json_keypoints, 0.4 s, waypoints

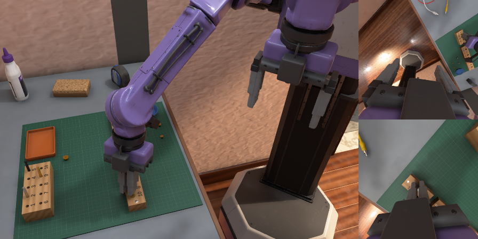R 651 -314 46, 21 3 -98, 14 -99 0, 9. L 547 -44 318, 0 0 -100, 0 -100 0, 94. Camera 1012 8 675, -66 -35 -67, -48 88 1
{"right": {"points": [626.1, -317.5, 163.0, 649.1, -299.5, 45.7, 653.1, -328.1, 45.6]}, "left": {"points": [547.0, -44.0, 437.8, 547.1, -101.0, 317.8, 546.9, 13.0, 317.8]}}

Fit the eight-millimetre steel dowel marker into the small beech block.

{"right": {"points": [626.2, -317.6, 157.7, 649.4, -301.0, 40.4, 653.0, -326.7, 40.3]}, "left": {"points": [547.0, -44.2, 437.8, 547.1, -101.2, 317.8, 546.9, 12.8, 317.8]}}
